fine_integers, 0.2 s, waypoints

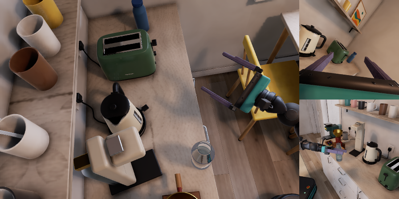R 860 -153 288, 100 -4 -5, -2 -87 48, 128. Camera 685 269 1004, 38 -25 -89, -77 -62 -15
86046,-15340,28843,19831,4663,18693,12800

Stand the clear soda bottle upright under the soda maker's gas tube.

85013,-12400,26148,20946,6538,18539,12800
